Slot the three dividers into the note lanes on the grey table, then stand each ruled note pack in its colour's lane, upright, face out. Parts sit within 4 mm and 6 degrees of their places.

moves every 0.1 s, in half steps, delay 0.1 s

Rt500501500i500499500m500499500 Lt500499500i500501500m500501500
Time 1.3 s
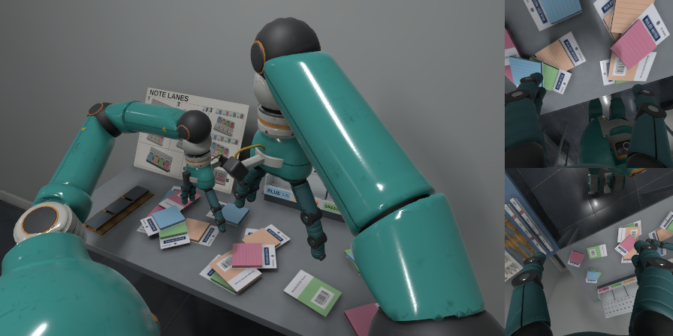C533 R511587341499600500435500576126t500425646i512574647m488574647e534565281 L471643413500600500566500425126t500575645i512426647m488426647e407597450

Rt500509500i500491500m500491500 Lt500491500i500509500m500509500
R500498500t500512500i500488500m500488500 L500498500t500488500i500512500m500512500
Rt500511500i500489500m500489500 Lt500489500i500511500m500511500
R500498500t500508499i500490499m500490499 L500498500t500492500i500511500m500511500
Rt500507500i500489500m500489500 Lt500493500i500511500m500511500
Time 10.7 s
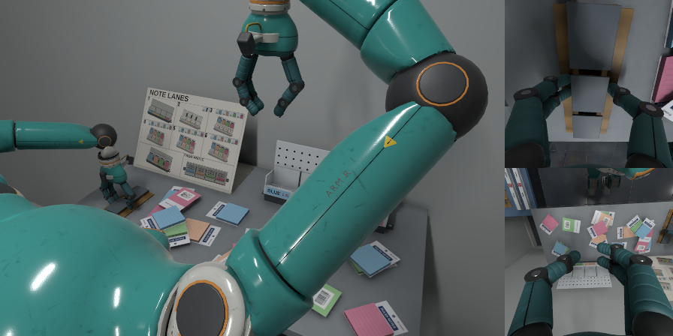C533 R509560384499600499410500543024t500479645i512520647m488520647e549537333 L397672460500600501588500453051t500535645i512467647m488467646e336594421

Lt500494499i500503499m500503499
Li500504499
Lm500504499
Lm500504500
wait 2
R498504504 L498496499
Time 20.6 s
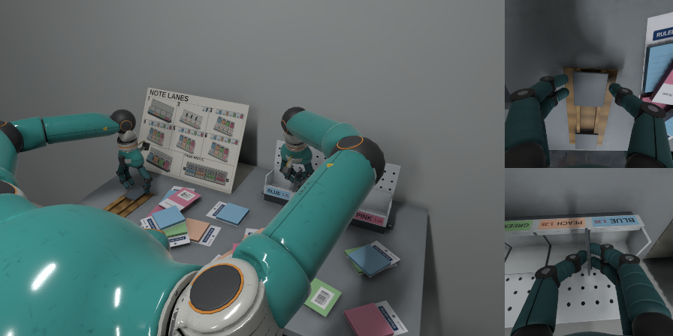C533 R535651462510594533409495541000t500491645i512507646m488506646e546582371 L406670477499600500588501453060t500539646i512462646m488462647e349600430

R498502504 L500510500
L500506500
hold
hold
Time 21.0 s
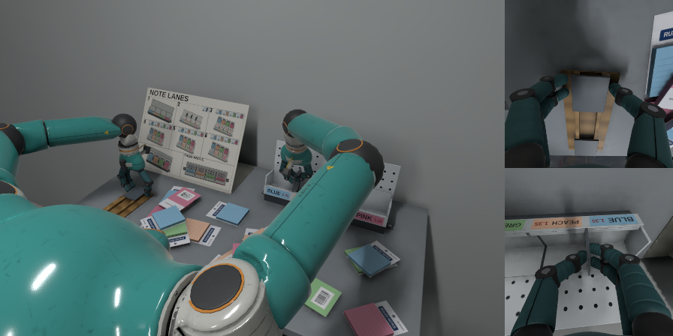C533 R535652463508594534409493540000t500491645i512507646m488506646e546583371 L406672477499600500588501453060t500539646i512462646m488462647e349602430

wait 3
Rt500519490i500483491
R500500500
R501500503
R504502506
R505502509
R504502511
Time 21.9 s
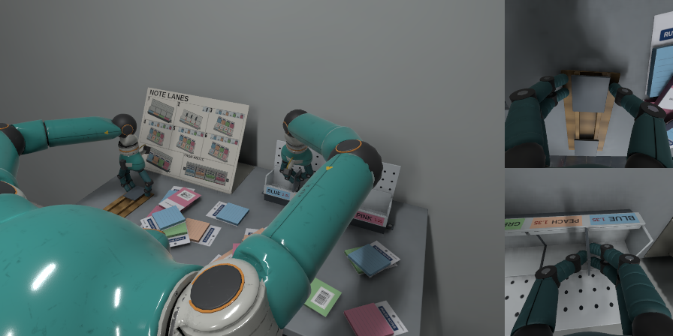C533 R536652463508594534409493540000t500491645i512506646m488506646e545583372 L406672477499600500588501453060t500539646i512462646m488462647e349602430

R504502511
R505504509
R503502508
R503502508
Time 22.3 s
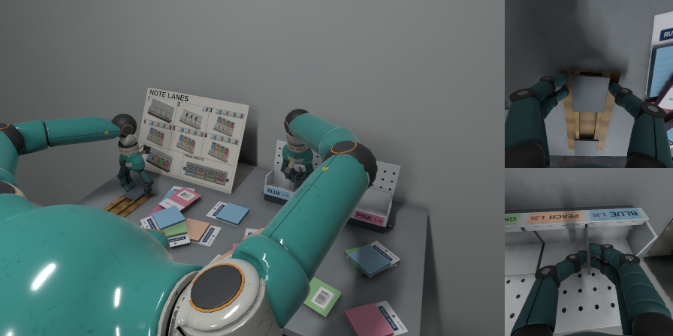C533 R536653465508594534409493540000t500491645i512506646m488506646e543585373 L406672477499600501588501453060t500539646i512462646m488462647e349602430

R500500500 L500500500t500501500
hold
hold
hold
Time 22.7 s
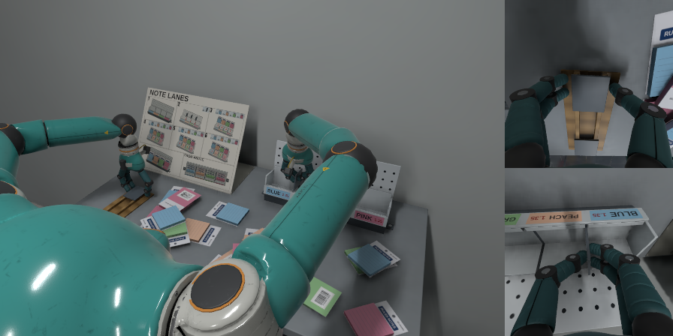C533 R536653465508594534409493540000t500491645i512506646m488506646e544585373 L406672477499600500588501453060t500539646i512462646m488462647e349602430

hold
Lt500499500
hold
R500502500
R500506500
R499510497
R499512497
R501512498
